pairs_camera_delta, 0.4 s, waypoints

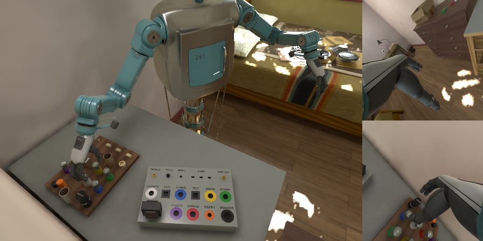R -316 168 728, 3 72 69, -39 65 -65, 67, tips 15 5 124, 24 86 125, 6 89 125. L 631 -168 1024, 3 72 70, -47 -61 64, 96, tips 15 12 123, 21 -106 124, 4 -106 125. Base. Camera 816, -3 -72 -70

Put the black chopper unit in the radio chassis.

R: position x=-53 y=+79 z=+22 rotation rx=-0.1 ry=+0.3 rz=+0.4 grip=-18 thumb thumb_x=+0 thumb_y=+10 thumb_z=+0 index index_x=+0 index_y=-8 index_z=+0 middle middle_x=+1 middle_y=-11 middle_z=+0 | L: position x=+0 y=+0 z=+0 | base forward=+0 left=+0 turn_left=+0.0
